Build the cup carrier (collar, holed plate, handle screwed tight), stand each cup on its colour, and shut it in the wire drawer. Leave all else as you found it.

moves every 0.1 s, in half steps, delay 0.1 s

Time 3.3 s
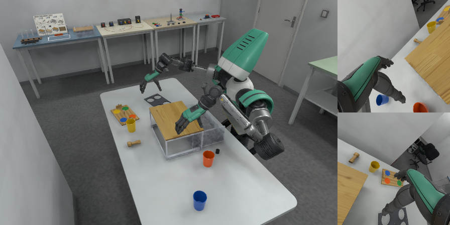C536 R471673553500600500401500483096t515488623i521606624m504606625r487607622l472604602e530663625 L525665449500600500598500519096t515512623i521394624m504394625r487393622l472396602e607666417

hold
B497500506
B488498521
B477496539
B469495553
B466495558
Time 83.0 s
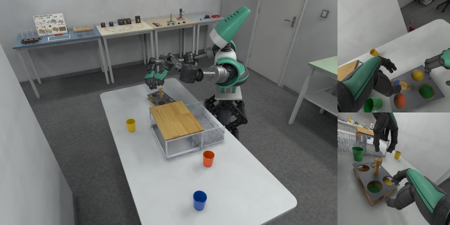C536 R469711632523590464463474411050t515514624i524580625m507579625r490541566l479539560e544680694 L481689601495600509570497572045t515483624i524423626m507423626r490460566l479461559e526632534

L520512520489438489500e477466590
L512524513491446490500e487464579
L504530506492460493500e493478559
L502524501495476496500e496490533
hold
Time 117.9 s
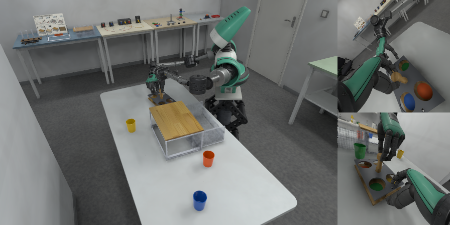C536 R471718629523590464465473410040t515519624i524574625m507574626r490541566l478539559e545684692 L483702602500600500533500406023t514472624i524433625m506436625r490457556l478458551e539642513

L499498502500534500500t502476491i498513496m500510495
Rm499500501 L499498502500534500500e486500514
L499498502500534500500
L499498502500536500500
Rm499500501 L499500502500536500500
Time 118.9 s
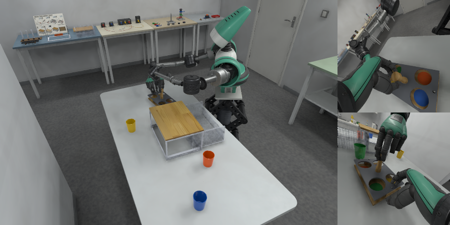C536 R471718629523590464465473410040t515519624i524574625m507574625r490541566l478539559e545683692 L483702603500600500474501403022t516473624i523433625m505437625r490457556l478458551e531646521

L499498502500534500500i498518494e482500525
L500498500500536500500
L502498501500536500500
L501498503500534500500
L500498500498526499500
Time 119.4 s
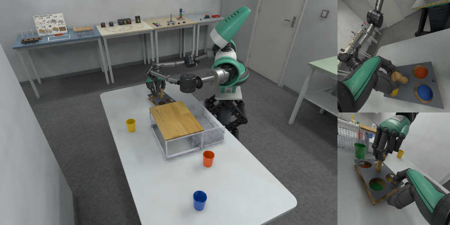C536 R471718629523590464465473410040t515519624i524574625m506574625r490541566l478539559e545684692 L483702603500600501444501417022t517473624i523433625m505438624r490457556l478458551e526647528

L500498500498518499500
L502498501500512500500t499466486
L502498501500512500500e497494507
Rm499500501 L501498498498512499500t497466486m501511495
Rm499500502 L500498500498512499500
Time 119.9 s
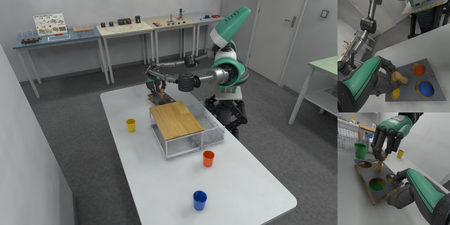C536 R471718629523590464465473410040t515519624i524574625m506575625r490541566l478539559e545684692 L483702603500600501435500424022t518472624i523433625m505438625r490457556l478458551e524647531

L500498500500512500500
L501498498500512500500t496466486
L501498498498512499500
Rm500500501 L503498499498512499500
L503498499500512500500t495466486
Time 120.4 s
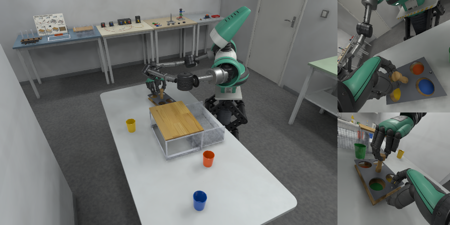C536 R471718629523590464465473410040t515519624i524574625m506574625r490541566l478539559e545684692 L483702603500600501428501431022t518472624i523433625m505438625r490457556l478458551e523647534

R502512501 L501498498500512500500
L501498498498508499500
Rm498500501 L503498499498504499500
hold
hold
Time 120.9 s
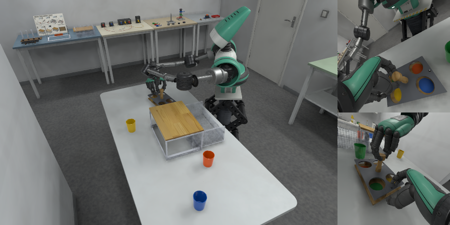C536 R472718629523590464465473410040t515519624i524574625m506574625r490541566l478539559e545684692 L484702603500600501424501435021t516472624i523433625m505438625r490457556l478458551e523648535

L500500500500500500500
Lt495467486
hold
R499512502
L500500500500500500500
Lt502469488
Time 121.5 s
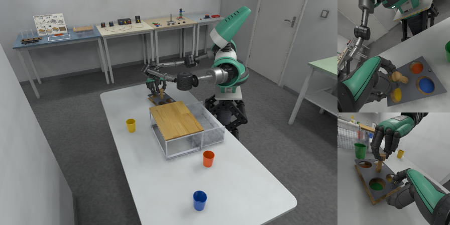C536 R472718629523590464465473410040t515519624i524574625m506575625r490541566l478539559e545684692 L483702604500600501425501434016t506467622i524434625m506439624r490457556l478458551e523648535

Rm499499501 L499500497t515474490i497518494m499512495
Rm499496500 Lt512486494
Rm499495500 Li499507498
Rm499494500 Lt508488494i500507498m500514494
Rm499493499
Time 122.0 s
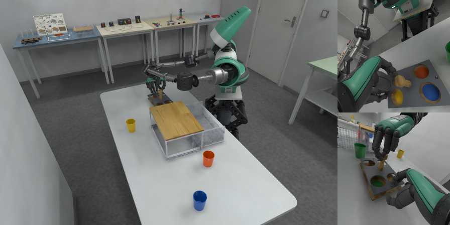C536 R472718629523590464465473410042t515519624i524574625m506579626r490541566l478539559e545683692 L484702604500600501425501434000t511449617i522449622m505443624r490457556l478458551e523648535

Rm499492499 L496500499498498499500t507493496i500503499m500510495r500500501l500500501
Rm499491499 L499500497498496499500t505511503i500490502m500496499r500500503
Rm499491499 L499500497498494499500t503531506i502480503m500482501r500502507l501502505
R501514503m499490498 L499502497498492499500t502536507i502478504r500502508l501502507
Lt503538506i501481502m501483502r500502506l501502506
Rm499488498 Lt503531503r500501503l500501504
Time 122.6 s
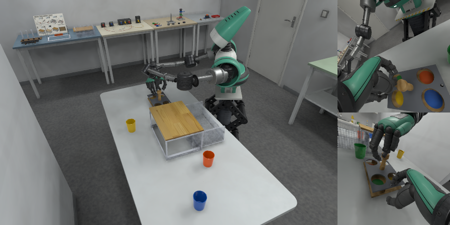C536 R472719628523590464465473410043t515519624i524574625m506579626r490541566l478539559e545684692 L484701604500600500427500431027t513470622i524429625m506427625r490459564l478461557e523647534

Lt504526501r500500502l500500502
Rm499485497 Lt505520500m500499500r500500501
Rm499483496
R497514507m499482495
R498504499m500501500 Lt501499500m500501499
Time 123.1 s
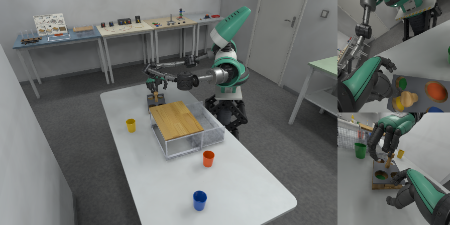C536 R472720629524591465465474410036t515519624i524574625m506567624r490541566l478539559e545684692 L484702603500600500427500431062t517498624i524421626m506421626r490460566l478461560e523648534

R501502498m500508502 Lt499493501
R503504499m500509502 Lt498490501
R502506501 Lt498490500
R500506500
R500506500 Lt499495500
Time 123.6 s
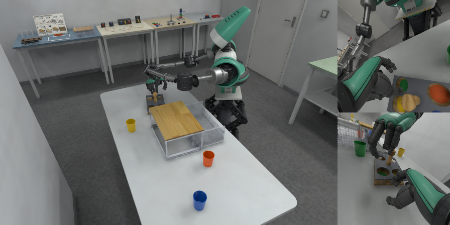C536 R472722629524591465465475410040t515519624i524574625m506574625r490541566l478539559e545684691 L484702603500600500428500431051t515488624i524421626m506422625r490460566l478461560e523648534

R500502500 L500496500
R499484502 L500482500t500499500
R499462504 L502462501
R500444506 L502444501
R505438508 L501432498e504470500
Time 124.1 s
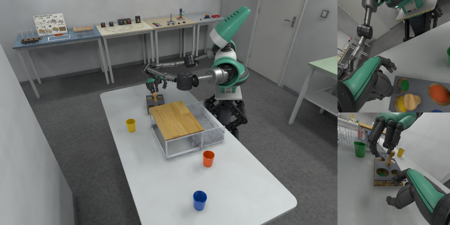C536 R471716630524591465465475410040t515519624i524574625m506574625r490541566l478539559e545682693 L484695603500600500428500431048t515485624i524421626m506422625r490460566l478461560e523645534

R525440520 L500424500
R549448534 L502422501
R568454545 L502434501500500500500
R576454548e551512581 L502452501
R580456549e554506578 L500476500
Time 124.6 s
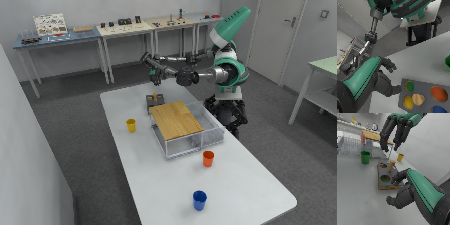C536 R484702638523591466465475410040t515519624i524574625m506574625r490541566l478539559e553684709 L484677603500600501428500431048t515485624i524421626m506422625r490460566l478461560e524639535

R578458549e555502570 L500492500
R574460547
R569462543
R555470536
R539478526
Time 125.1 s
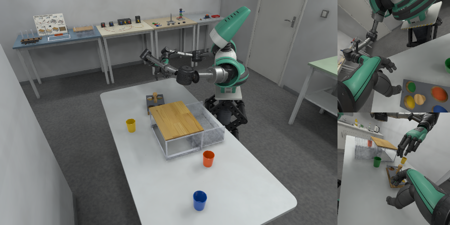C536 R502692649523591465464475410040t515519624i524574625m506574625r490541566l478539559e567684725 L484676603500600501428501431048t515485624i524421626m506422625r490460566l478461560e524639535

R521488512
hold
hold
hold
hold
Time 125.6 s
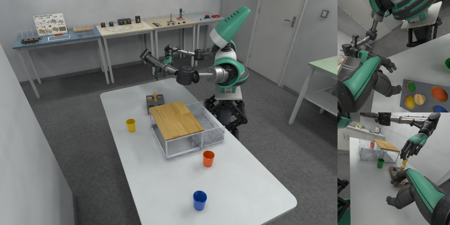C536 R505690652524591465465475410040t515519624i524574625m506574625r490541566l478539559e568684726 L484676603500600500428500431048t515485624i524421626m506422625r490460566l478461560e524639535

hold
hold
L503498499
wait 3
B499501500
B498504501
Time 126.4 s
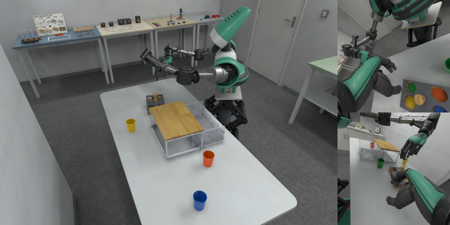C536 R505690652524591465465475410040t515519624i524574625m506574625r490541566l478539559e568684726 L484676603500600500428500431048t515485624i524421626m506422625r490460566l478461560e524639535

B495509502
B493514504
B490519505
B488524506
B485528506
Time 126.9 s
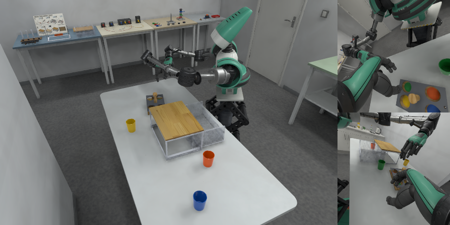C536 R507690643525591466466475409040t515519624i524574625m506574625r490541566l478539559e570684717 L486676595500600500429500430048t515485624i524421626m506422625r490460566l478461560e528639525

B483532507
B481535508
B480538509
R501498498 B478541510
B476544510
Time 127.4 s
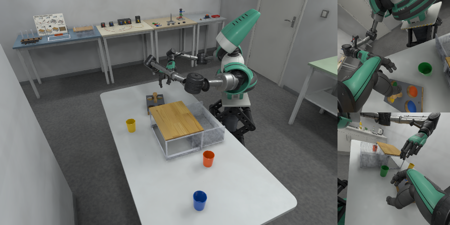C536 R514690618526591466469475408040t515519624i524574625m506574625r490541566l478539559e573684695 L495676568500600500431500428048t515485624i524421626m506422625r490460566l478461560e538639502

B475546511
B475548511
B474549512
B473550512
B473549512
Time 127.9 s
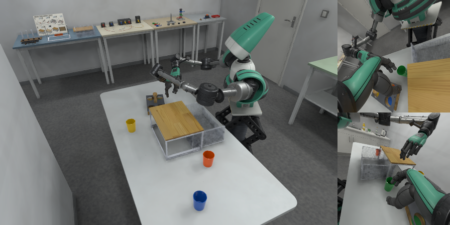C536 R522690589527591468472475407040t515519624i524574625m506574625r490541566l478539559e580684666 L505676539500600500434500425048t515485624i524421626m506422625r490460566l478461560e552639471

B474549511
B474548511
B475547511
B476545511
B477543510
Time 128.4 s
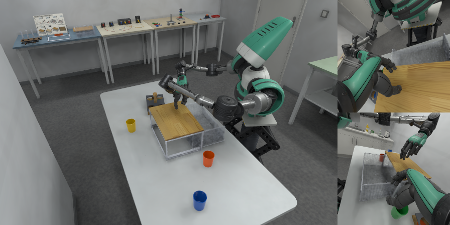C536 R534690555528591469477475406040t515519624i524574625m506574625r490541566l478539559e587684638 L519676504500600501437501422048t515485624i524421626m506422625r490460566l478461560e568639442

B479540510
B480537509
B482534508
B484530507
B487526506
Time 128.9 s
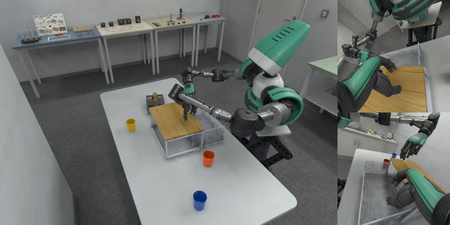C536 R543690534529591470479475405040t515519624i524574625m506574625r490541566l478539559e593684616 L529676483500600501440501420048t515485624i524421626m506422625r490460566l478461560e580639420

B489521505
B491517504
B494512503
B496507502
hold
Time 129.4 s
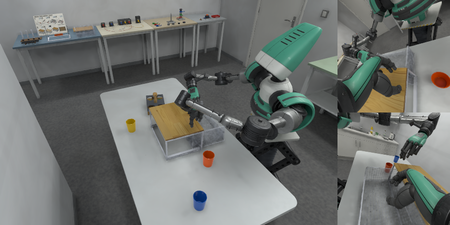C536 R547690523530591470481475405040t515519624i524574625m506574625r490541566l478539559e596684607 L534676471500600501441501419048t515485624i524421626m506422625r490460566l478461560e586639411

hold
hold
hold
hold
R504476478504504501500t500499500i500502500m500502500 L502506471500492500500t500501500i500499500m500498500
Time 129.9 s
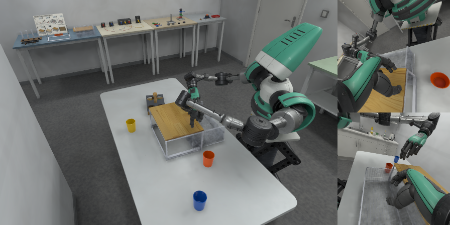C536 R547690523530591470481475405040t515519624i524574625m506574625r490541566l478539559e596684607 L534676471500600500441500419048t515485624i524421626m506422625r490460566l478461560e586639411

R505454457507508505500t500493500i500507500m500508500 L500516442500482500500t500507500i500494500m500493500
R508440434509512505500t500488500i500513500m500513500 L500524415500474500500t500512500i500488500m500488500
R509440420512516507500t500484500i500516500m500516500 L501526400500468500500t500514500i500486500m500486500e553516439
R510454405514520508500t500486500i500513500m500513500 L501528396500466500500e556514442
R511472397515524510500 L501528396500468500500e555512450
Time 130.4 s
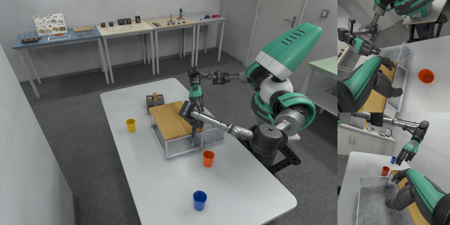C536 R548678508523594475472482406069t515505624i524589625m506589625r490541566l478539559e586677599 L535682452500600500459500409074t515498624i524408626m506408625r490460566l478461560e597642397

R513488392517524511500i500503500 L498528397500468500500e555514457
R514494390517526511500 L498528397500466500500e553514462
R513502387517526511500 L501532396500466500500e544516468
R513506387517524511500 L501528396500468500500e542514473
R512524395515522510500 L499528395498468499500e536514479
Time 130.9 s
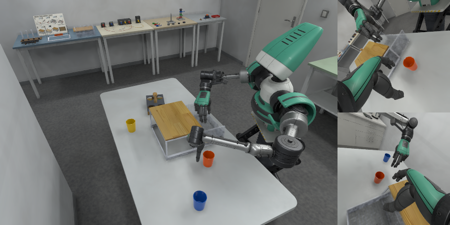C536 R551677477509599488451494413080t515499624i524594625m506594625r490541566l478539559e575666578 L535691422500600501492501400080t515501624i524406626m506406625r490460566l478461560e610646388

R508540405514520509500 L498526397498466499500e532508482
R508560416511516506500 L500528397500466500500
R507576424509512505500 L500528399499468502500
R506582427507510505500 L499528401497470501500
R506578434505510504500e506506440 L500526408498470499500
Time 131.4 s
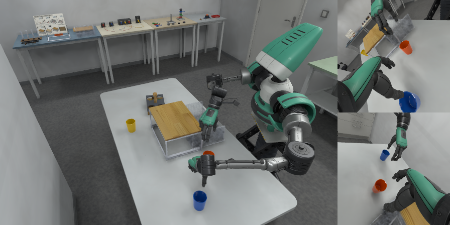C536 R552692455502600498439499420080t515499624i524594625m506594625r490541566l478539559e573666557 L535698394500600500522500402080t515501624i524406626m506406625r490460566l478461560e617649384

R505564446505508504500e503486452 L500520425500476500500
R503546463503504503500e502480467 L500514449500484500500
R503524482501502503500e501490485 L501506475498492499500
hold
L499498502
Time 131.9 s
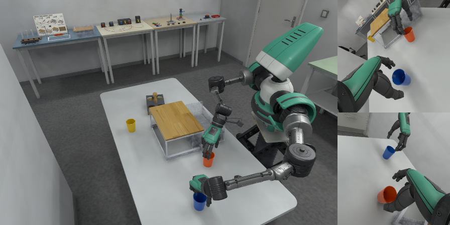C536 R553702446500600500436500423080t515499624i524594625m506594625r490541566l478539559e574663549 L535702382501600500535500406080t515501624i524406626m506406625r490460566l478461560e618650384

L499498502499500502500
hold
R500500500
hold
hold
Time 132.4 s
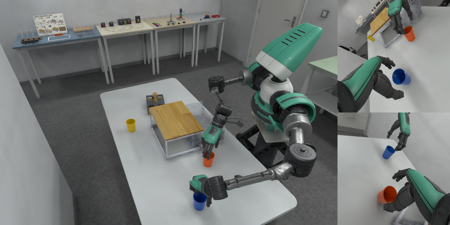C536 R553702446500600500436500423080t515499624i524594625m506594625r490541566l478539559e574663550 L535701382500600500535500406080t515501624i524406626m506406625r490460566l478461560e618650384

hold
hold
R490512509t500503500m500499500e496492509 L493512512t500499500m500501500
R480526518t500507501i500498500m500497500r500500499l501500499e495486519 L488526521t500494500i499502500m500503500r500500499l501500499
R481538516t500503500r500499500l501500500e497498518 L488538519t500497500i500501500r500501500l501500500
R488542508t500503500e502512507 L494542511t500498500i500501500r500501500
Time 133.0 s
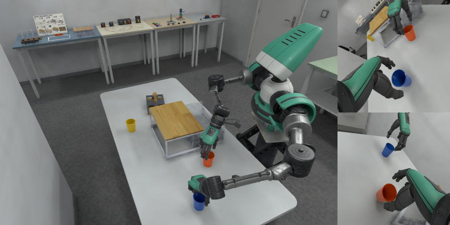C536 R550708449500600500436500423073t515504624i524593625m506592625r490540566l479539559e573662552 L533708386500600500535500406074t515497624i524407626m506408625r490460566l479461559e617651384

R497542501501502498500t500507500i500497500m500497500r500500499l500500499e503518499 L499540504t500494500i500504500m500504500r500500499l500500499
R501532498t500499500i500498500m500499500r500501500l500500501 L502530501t500501500i500502500m500501500r500499500l500500501
R503518499i500499500 L502516501t500501500l500500501
Rr500500501l500500501 L500504500r500500501l500500501
hold
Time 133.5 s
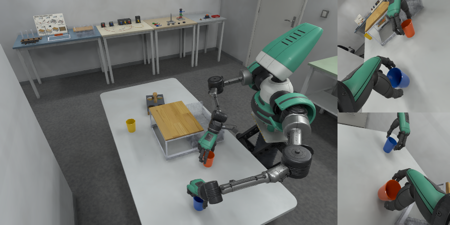C536 R550714449500600500436501423072t515503624i524591625m506590625r490541566l479539560e574665552 L533713386500600500535500406072t515497624i524409626m506410625r490460566l479461560e616653385

hold
Rt500503500i500497500m500497500 Lt500497500i500502500m500503500
Rt500505500i500495500m500495500 Lt500495500i500504500m500505500
Rt500505500i500495500 Lt500495500m500505500
Rt500505500i500495500m500495500 Lt500495500i500504500m500505500
Rt500505500i500495500m500495500 Lt500496500i500504500m500505500
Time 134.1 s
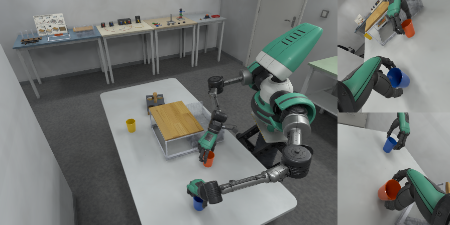C536 R550714449500600500436501423062t515508624i524585625m506585625r490540566l478539560e574665552 L533713386500600500535500406062t515492624i524413626m506415625r490460566l479461560e616653385

Ri500495500m500495500 Lt500496500i500504500m500505500
Rt500504500i500495500m501495500 Lt500496500i500504500m500505500
Rt500504500i500495500m501495500 Lt500501500i500504500m500505500
Rt500499500i500501500m500495500 Lt500501500i500505500m500499500
Rt500503500i500499500m499500500 Li500505500
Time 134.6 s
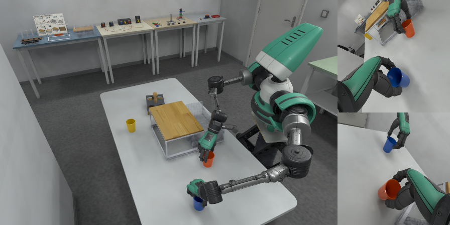C536 R550714449500600500436501423053t515511624i524580626m507579625r490540566l478539560e574665552 L533713386500600500535500406056t515490624i524419626m506420625r490460566l479461560e616653385

Rt500508500i500497500m500499500r500500498l501500498 Li500505500m500498500
Rt500511499i500495499m500498499r500500497l501500497 Lt500495500i500501500m500503500r500500499l500500499
Rt500509499r500500497 Lt500490500i499502500m500505500r500500497l500500497
Rt500509499i499494499m500495499r500500497l501500497 Lt501489499i499503499m500505499l501500497
Rr500500497 Li499505499m500505499r500500497
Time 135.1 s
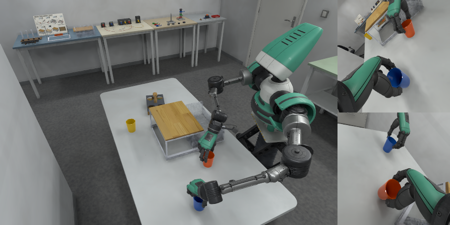C536 R550714449500600500436501423052t515512624i524580625m506579625r490540563l479539557e574665552 L533713386500600500535500406054t515489625i524421626m506420625r490460564l478461558e616653385

Rr500500497l500500498 Li500506499r500500497l501499497
Rt501509499r500500497l500500498 Lr500500497
Lt500491500r500500497l500500498
Ri500495500r500501497l500501498 Lr500500497l500500498
R500498500 L502496501
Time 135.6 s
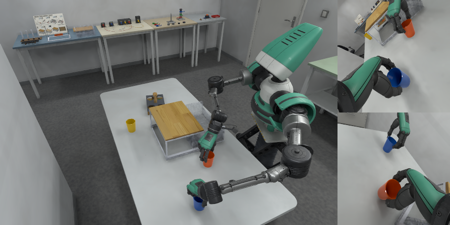C536 R550714449500600500436501423052t515512624i524580625m506578625r490540559l479539554e574665552 L533713386500600500535500406053t515489624i524421625m506421625r490460560l479460555e616653385

R500484500 L502484501i499505500r500499497l500499498
R504466501r500501498l500501498 L500464500
R523448502 L500438500
R544436502e495464502 L500416500r499499499l500499499
R559426501r499502499l500501500e494440504 L502404501
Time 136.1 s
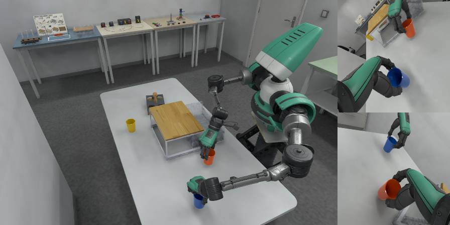C536 R553706449500600500436500424052t515512624i524580625m506578625r490541556l478541551e573661553 L533704386500600500535500406053t515489624i524421626m506421625r490459557l479459552e617650384

R568424500e496422499 L502396501
R570424501500498500500e501416498 L502396501r500498499
R570426501e507414494 L500396500
R566428501e512412496 L500400500
R562434500e522404493 L499408502
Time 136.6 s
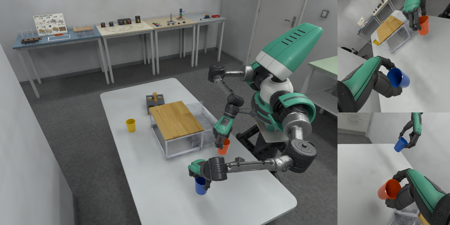C536 R570686449500600500436500423052t515512624i524580625m506578625r490543556l478542551e574639553 L533677386500600500535500406053t515489624i524421626m506421625r490457556l478458551e615643386

R549446499e523416496 L499426502
R536464501e517450496 L502450501
R517480500 L500472500
hold
hold
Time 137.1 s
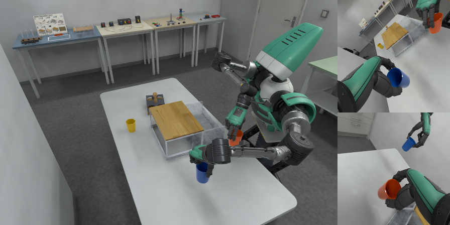C536 R580676449500600500436500423052t515512624i524580625m506578625r490543556l478542551e577627552 L533662386500600500535500406053t515489624i524421626m506421625r490457556l478458551e611639388

hold
hold
R502498501
hold
R501496503
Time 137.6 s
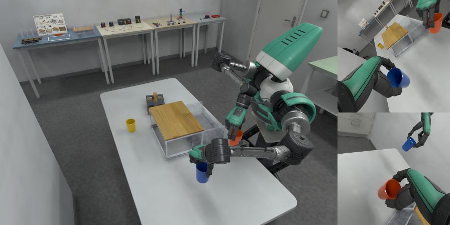C536 R580676449500600500436500423052t515512624i524580625m506578625r490543556l478542551e577627552 L533662386500600500535500406053t515489624i524421626m506421625r490457556l478458551e611639388

hold
hold
hold
B501498500
B503493500
B506486500
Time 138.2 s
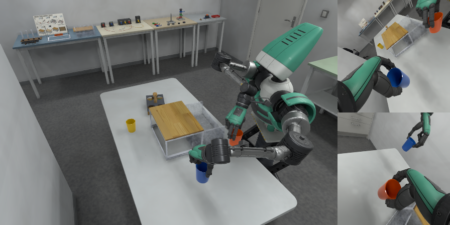C536 R579676450500600500436500423052t515512624i524580625m506578625r490543556l478542551e576626553 L533663387500600501535501406053t515489624i524421626m506421625r490457556l478458551e611639389

B509478500
B513470500
B516464500
B518458500
R499500502 B520452501
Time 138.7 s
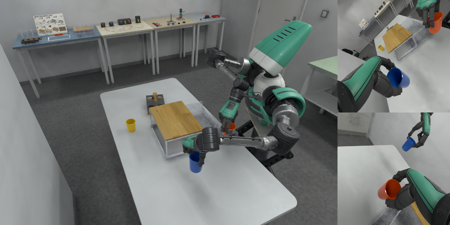C536 R571676469500600500436500423052t515512624i524580625m506578625r490543556l478542551e569626569 L524663406500600500535500406053t515489624i524421626m506421625r490457556l478458551e604639406

B523447501
B525443501
B526439500
B527436500
B528434500
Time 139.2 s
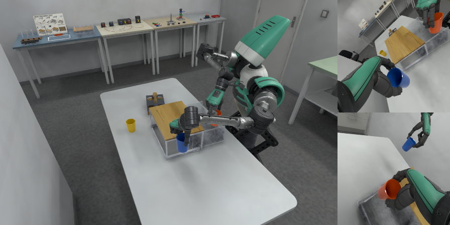C536 R559676497500600500436500423052t515512624i524580625m506578625r490543556l478542551e556627600 L512663434500600500535500406053t515489624i524421626m506421625r490457556l478458551e591639437

B529434501
B529434501
B528434500
B527436500
B526439500
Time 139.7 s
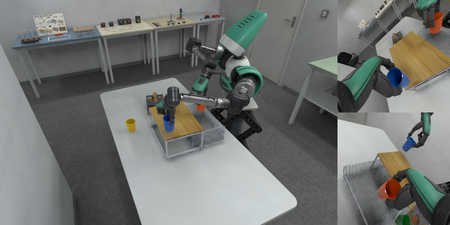C536 R544676532500600500436500423052t515512624i524580625m506578625r490543556l478542551e541627635 L497663469500600500535500406053t515489624i524421626m506421625r490457556l478458551e576639472

B525442500
B523446500
B521451501
B519457501
B516463500
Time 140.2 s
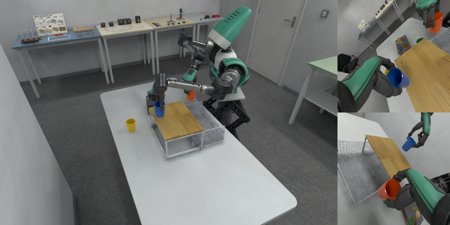C536 R532676560500600500437500423052t515512624i524580625m506578625r490543556l478542551e529627663 L485662497500600500535500406053t515489624i524421626m506421625r490457556l478458551e564639499

Lt502490499 B513470500
B510477500
B507484500
B503492500
hold
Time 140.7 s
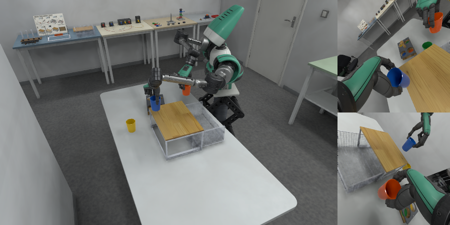C536 R527676572500600499437500423052t515512624i524580625m506578625r490543556l478542551e524627674 L480662508500600500535500406053t516489624i524421626m506421625r490457556l478458551e559639510

Lt499491499
hold
hold
hold
hold
